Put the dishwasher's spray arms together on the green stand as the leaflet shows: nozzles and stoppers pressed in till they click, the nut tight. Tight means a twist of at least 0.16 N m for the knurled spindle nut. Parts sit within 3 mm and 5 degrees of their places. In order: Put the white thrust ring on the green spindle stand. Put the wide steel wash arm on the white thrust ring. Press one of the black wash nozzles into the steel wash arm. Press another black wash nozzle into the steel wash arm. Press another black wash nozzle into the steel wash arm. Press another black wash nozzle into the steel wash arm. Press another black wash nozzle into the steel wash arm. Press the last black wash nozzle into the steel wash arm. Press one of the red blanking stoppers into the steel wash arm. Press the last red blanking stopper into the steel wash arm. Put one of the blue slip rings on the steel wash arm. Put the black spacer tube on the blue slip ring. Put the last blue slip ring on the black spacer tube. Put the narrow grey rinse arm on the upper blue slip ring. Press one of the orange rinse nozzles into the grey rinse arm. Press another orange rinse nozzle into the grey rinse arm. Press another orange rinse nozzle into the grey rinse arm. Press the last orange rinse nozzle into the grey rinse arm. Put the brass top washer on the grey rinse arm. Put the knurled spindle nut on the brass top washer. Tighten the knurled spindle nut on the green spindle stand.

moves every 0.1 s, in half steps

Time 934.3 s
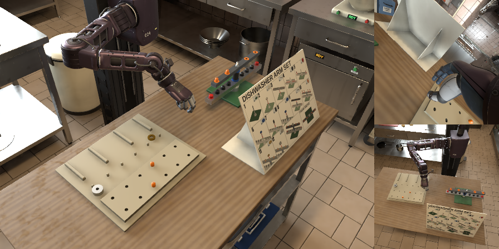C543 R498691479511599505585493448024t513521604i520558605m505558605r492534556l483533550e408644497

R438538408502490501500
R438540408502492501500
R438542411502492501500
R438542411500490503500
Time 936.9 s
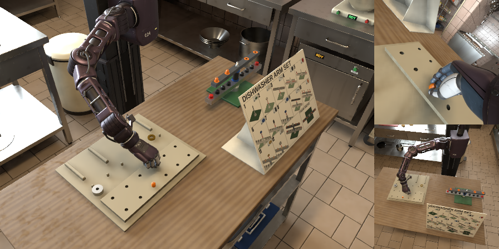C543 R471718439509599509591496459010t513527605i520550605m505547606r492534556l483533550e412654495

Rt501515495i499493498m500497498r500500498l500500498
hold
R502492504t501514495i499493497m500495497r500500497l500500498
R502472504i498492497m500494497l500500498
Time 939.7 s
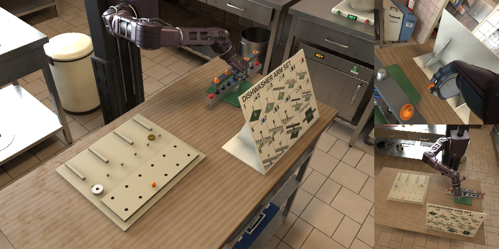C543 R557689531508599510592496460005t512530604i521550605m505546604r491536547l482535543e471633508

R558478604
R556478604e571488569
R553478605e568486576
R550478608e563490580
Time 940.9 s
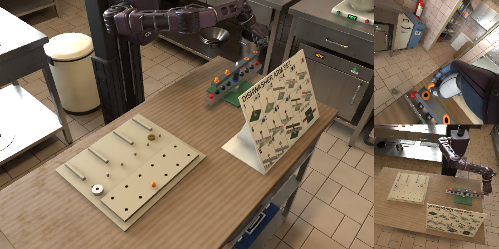C543 R582684582508599509592496460005t513531604i520550605m505547604r491536547l482535543e502639546

Re503508500
hold
hold
hold
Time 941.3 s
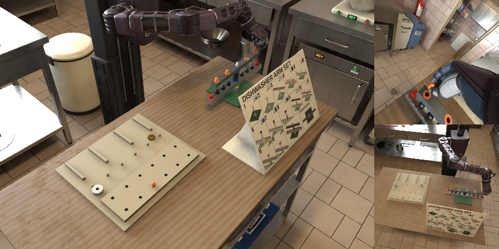C543 R582685582509599509592496460005t513530604i520550605m505547604r491536547l482535543e502640546

hold
R497498500
R496498499
hold
hold
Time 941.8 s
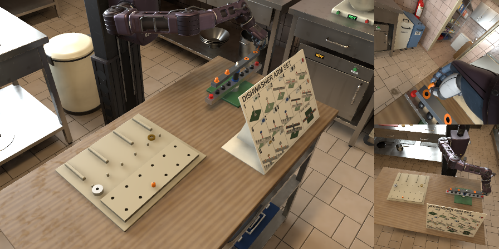C543 R582685582509599510592496460005t513530604i520550605m505547604r491536547l482535543e502640546

R499500502
hold
hold
R495498504497502500500
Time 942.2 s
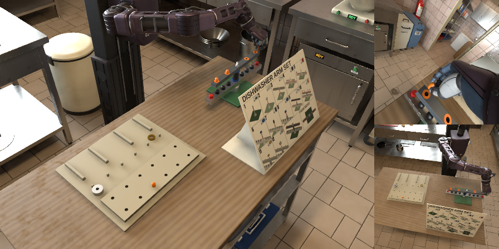C543 R582686582509599509592496460005t513530604i520550605m505547604r491536547l482535543e502640546

R490500507493502500500
R486500512488500499500
R485500514488500499500
R490498510491500499500
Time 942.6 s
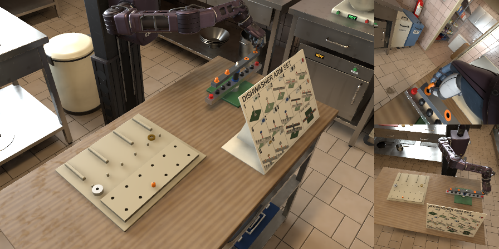C543 R580686584509600503591493460005t513530604i520550605m505547604r491536547l482535543e502639547

hold
hold
R499504502499500502500
R498508503497500500500
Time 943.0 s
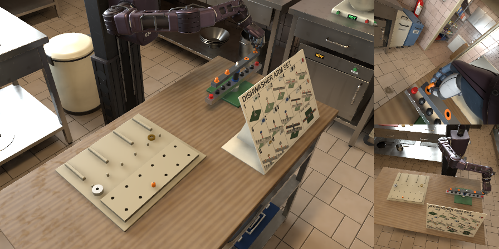C543 R580686584509600501591492460005t513530604i520550605m505547604r491536547l482535543e502639548

R498514503496500502500
R498514503494500505500
R497512500
R495506496496500502500
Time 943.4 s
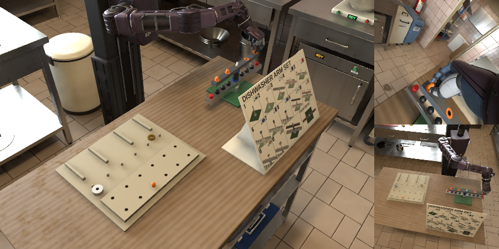C543 R580689584507600498592493460005t513530604i520550605m505547604r491536547l482535543e503640549

hold
hold
hold
hold
R499494502501500498500
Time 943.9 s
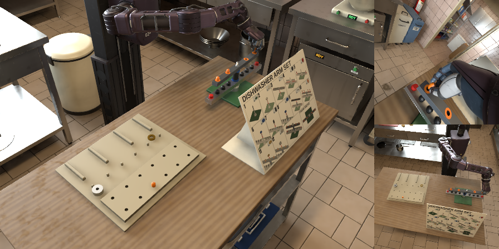C543 R579689583507600498591493460005t513530604i520550605m505547605r491536547l482535543e503640549

R497488500504500498500
R496484499505500496500
R496484499505500496500
hold
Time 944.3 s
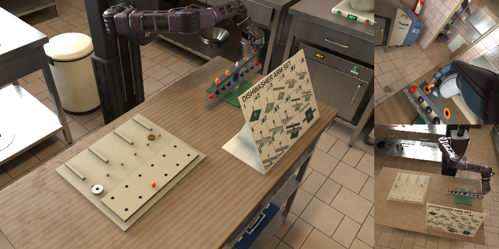C543 R579686583509600501591492460005t513530604i520550605m505547605r491536547l482535543e502639547

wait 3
R499498502
R498500506
R497502510
R498508513497500500500
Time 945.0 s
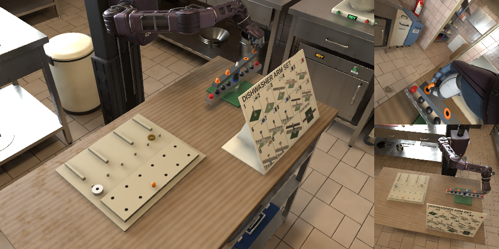C543 R579686584509600501591492460005t513530604i520550605m505547605r491536547l482535543e502639547

R499514509495500504500
R498514503495500504500
R497508498496500502500
R495502496
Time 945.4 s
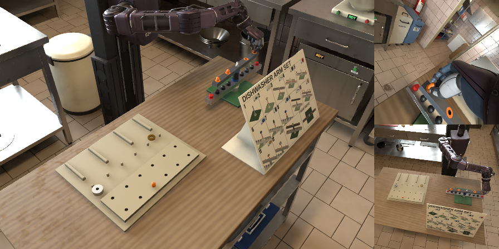C543 R579689584507600498592493460005t513530604i520550605m505547605r491536547l482535543e503640549

hold
R497500500
R499500502499500502500
hold
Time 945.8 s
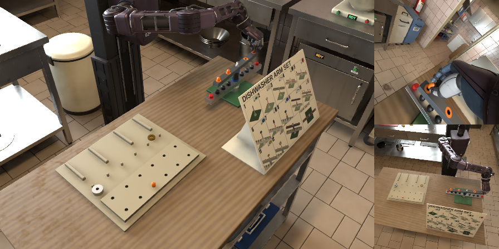C543 R578689584507600497592493460005t513531604i520549605m505547605r491536547l482535543e503640548

hold
R495498504t503512496i498489496
R492498504
hold
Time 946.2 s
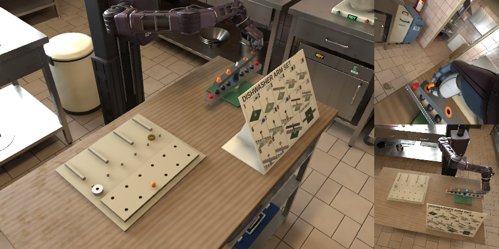C543 R578689584506600497592493460005t513530604i521550605m505546605r491536547l482535543e503640548

hold
hold
R499494502501500498500t503514495i497488496
R500488500505500496500
R501484498505500496500
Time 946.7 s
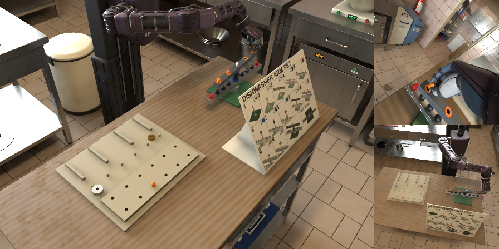C543 R578687584508600499591493460005t513530604i521549605m505546605r491536547l482535543e503640548

R501484498505500496500t503515495i496488495
R500490500t503515494
Ri497487495
Rt503516494
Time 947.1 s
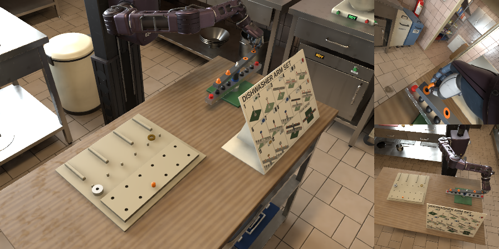C543 R578686584509600501591492460005t513530604i521550605m505546604r491536547l482535543e502639546

Ri497486494m500496498
hold
Rt503517493
hold
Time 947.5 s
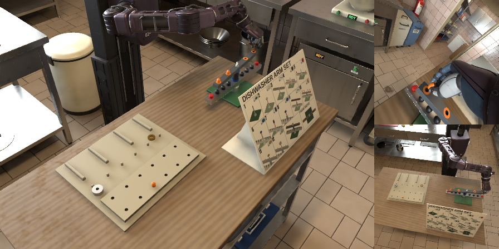C543 R578686584509600501591492460005t513530604i520550605m505546604r491536547l482535543e502639546

R496500505
R496502509
R496508512497500500500
R499514509495500504500
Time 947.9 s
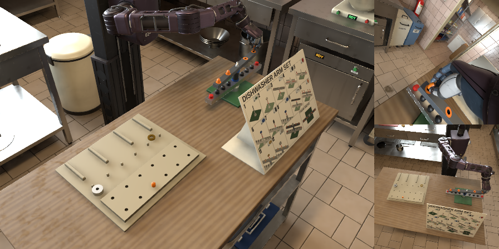C543 R578687585508600500591492460005t513531604i520550605m505546604r491536547l482535543e502639547

R499514504495500504500
R496508499496500502500
R495504496
hold
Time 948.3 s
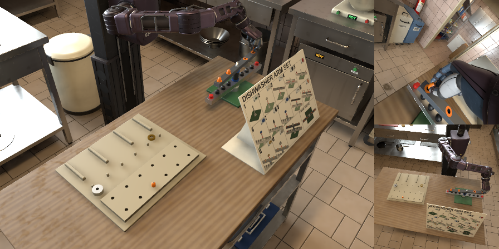C543 R577689584507600498592493460005t513531604i520550605m505546604r491536547l482535543e503640548

hold
hold
R495498504
hold
R495498504
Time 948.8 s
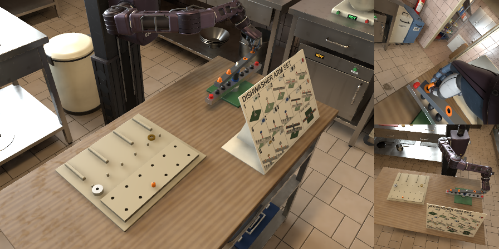C543 R577689585507600498592493460005t513531604i520550605m505546604r491536547l482535543e503640548

hold
hold
hold
R500494500
R500488500504500498500
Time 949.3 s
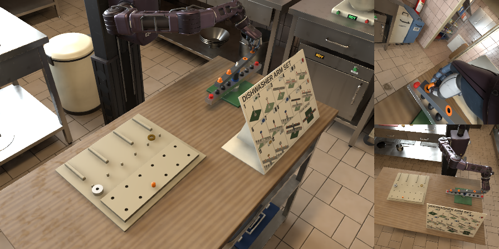C543 R577688585507600498592493460005t513531604i520550605m505546604r491536547l482535543e503640548

R498484499505500496500e496486492
R498484499505500496500
hold
R500496500
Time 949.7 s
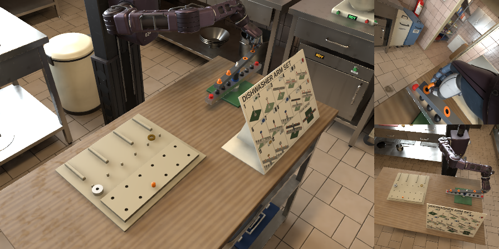C543 R577686584509600501591492460005t513531604i520550605m505546604r491536547l482535543e502638546

hold
hold
Rt502517494i497485494m500497499
hold
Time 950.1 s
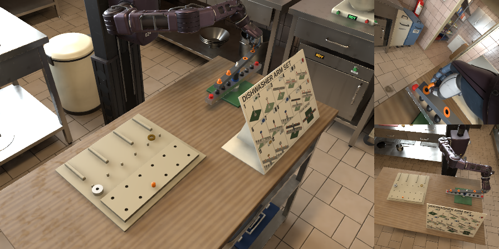C543 R577686584509600501591492460005t513530604i520550605m505546604r491536547l482535543e502638546

hold
R497502508498500499500
R495506514497500498500
R497512515494500501500
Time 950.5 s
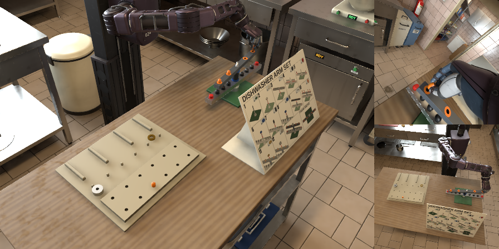C543 R577686585510600500591491460005t513531604i520550605m505546605r491536547l482535543e502638547

R499514509493500503500
R497510500495500504500
R495506496
R495502496
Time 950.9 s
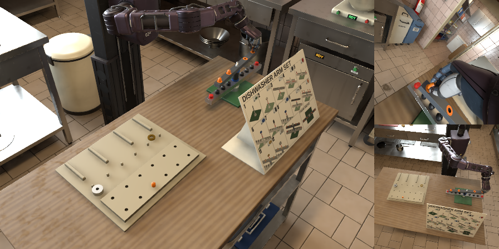C543 R577689585508600497591492460005t513530604i520550605m505546605r491536547l482535543e503639548

hold
hold
hold
hold
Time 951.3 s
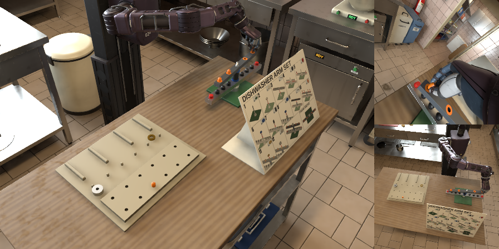C543 R576689585508600497591492460005t513530604i520550605m505546605r491536547l482535543e503639548

R499506502495500504500
R499514504491500506500
R499522504492500504500
R499522502496500502500e505520506
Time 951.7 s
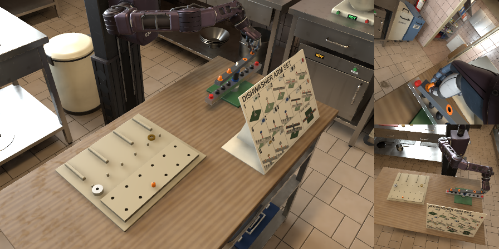C543 R577691585505600493592492461005t513530604i520550605m505546605r491536547l482535543e504640550

R496526499e504528498
R496528499e502530494
R498522499
hold
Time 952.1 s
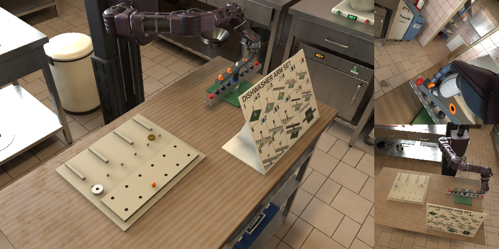C543 R576694585505600492592492461005t513531604i520550605m505546605r491536547l482535543e504644550

R501502498
R504492498503500500500
R509486491505500496500
R509482487509500494500
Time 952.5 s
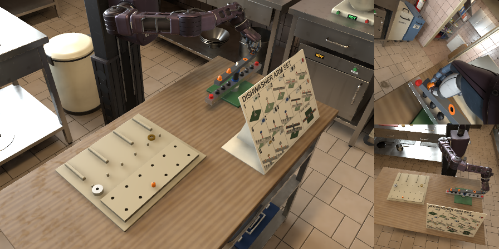C543 R577692585506600494592492461005t513531604i520550605m505546605r491536547l482535543e504643549

R511480485510500493500t501517493i497485493
R509482487510500493500
R509490491
R505500496
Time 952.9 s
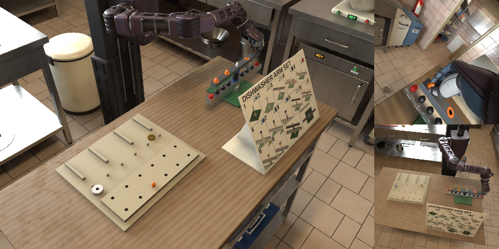C543 R579689582510600500591491460005t514530604i519550605m505546605r491536547l482535543e502643546

hold
Rt499511496i499488496m500501500
hold
hold
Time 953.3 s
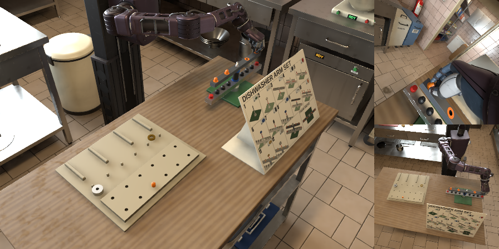C543 R580690582510599500591491460005t513530604i520550605m505546605r491536547l482535543e503644546

Rt499506498i499494498
Rt501500500i499500500m500499500
Rt500498500i499502500m500502500
Rt500496500i499504500m500504500
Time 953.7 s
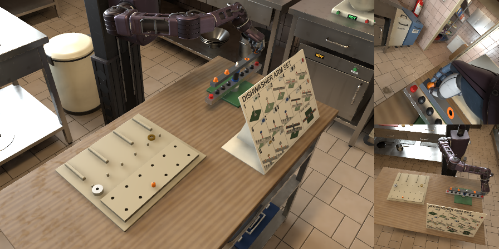C543 R580690582510599500591491460009t514528604i520553606m505547605r491536547l482535543e503644546

Rt500492500i500508499m500511500r500500501l500500501
Rt499493500m500511500r500497503l500498504
Ri500503500m500507501r500498505l500499503
Ri500499500r500499503l501499505
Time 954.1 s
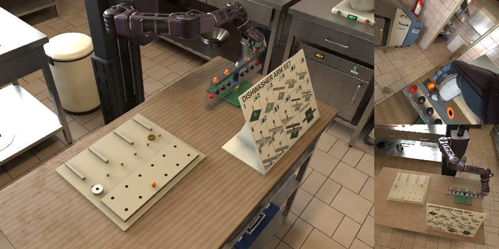C543 R580689582510599500591491460025t513521604i520559605m505558605r492533551l482534546e503644546

Rr500500502
Rm500499500r500500502l500499503
R497486500
R497464498r500500502l500500501
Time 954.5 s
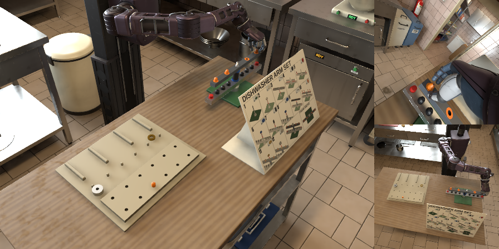C543 R580688582510599500591491460024t513521604i520557605m505558605r492533553l482533549e502643546

R485454479500502500500r500500502
R464460447499506502500e471458447
R447468420499510502500e456434431
R437476406499512502500e444422427
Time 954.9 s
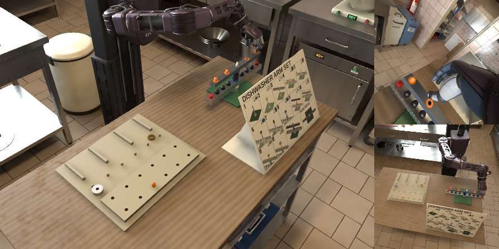C543 R573680570510600499589491456024t513521604i520557605m505558605r492533555l482533550e498635537

R434480403500514503500e437432430
R436482404500512503500e434444435
R437484406500512503500e431454438
R437486403499512502500e430468437
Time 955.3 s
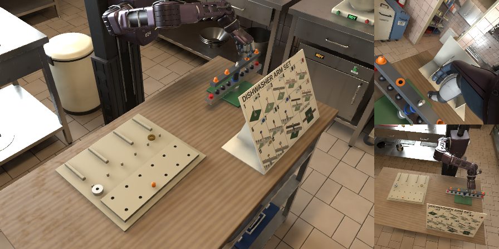C543 R560677551509600499585491449024t513521604i520557605m505558605r492533555l482533550e484623524

R435492402499512502500e428484436
R435496402500512503500e425498436
R437498406500512503500e425502443
R437500406499514502500e424506448
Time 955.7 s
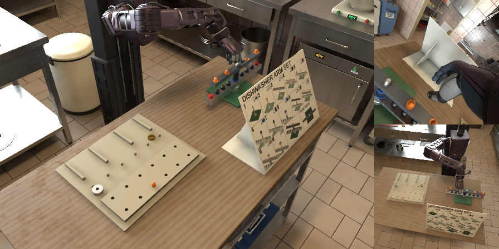C543 R547676531508600498581492442024t513521604i520557605m505558605r492533555l482533550e469621511

R436504407499514502500e422510451
R436510407499512502500e423516457
R437514406500512503500e420520460
R439516407500512503500e424524465
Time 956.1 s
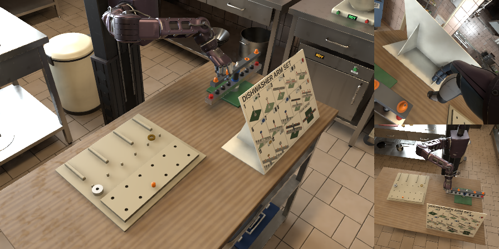C543 R534679511507600498575493435024t513521604i520557605m505558605r492533555l482533550e453624502

R439518407499512502500e425532468
R437524406499512502500e427538472
R439528407499512502500
R439530407499512502500
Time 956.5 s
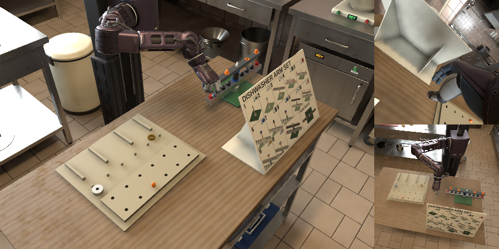C543 R522684492506600497570493429024t513521604i520557605m505558605r492533555l482533550e438631496

R441530408499512502500
R441532408499512502500
R441532408499512502500
R438532408499512502500e450524498
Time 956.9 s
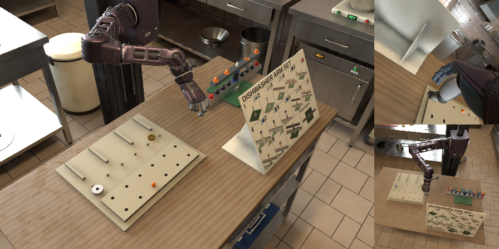C543 R509690473505600496564494423024t513521604i520557605m505558605r492533555l482533550e426638494

R438532408499512502500e456522500
R442530409500512500500e464518501
R441532408500512500500
R441532408499512502500
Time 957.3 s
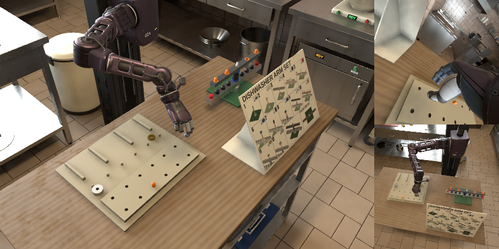C543 R497697454504600497558495418024t513521604i520557605m505558605r492533555l482533550e418642495

R439532410499512502500
R441530411499512502500
R441530408499512502500
R439532407499512502500
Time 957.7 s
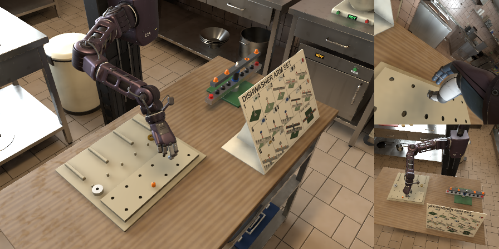C543 R485704435503600497551496414024t513521604i520557605m505558605r492533555l482533550e417646494

R441532411500512500500
R444532413500512500500
R456534431499508502500
R471540455497506500500
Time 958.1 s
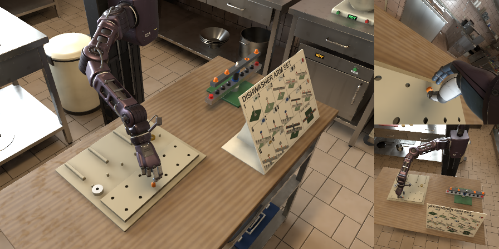C543 R474711419502600497545497411024t513521604i520557605m505558605r492533555l482533550e422650494

R486542478497504500500
R495542494
R499530502
R502516504
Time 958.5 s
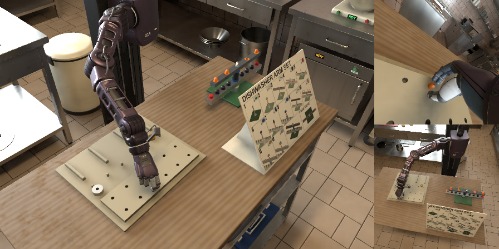C543 R473718417502600496544496410024t513521604i520557605m505558605r492533555l482533550e426655493

hold
hold
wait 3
R501496506
hold
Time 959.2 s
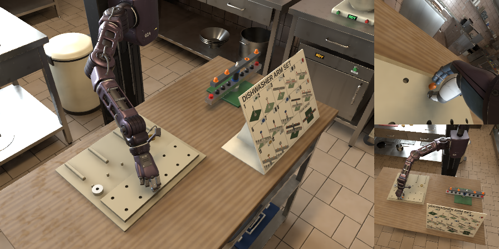C543 R474719417502600496544496410024t513521604i520557605m505558605r492533555l482533550e427655493

hold
R499498504
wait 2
Rt500505500i500496500m500495500
R501498506
Rt500505500i500496500m500494500
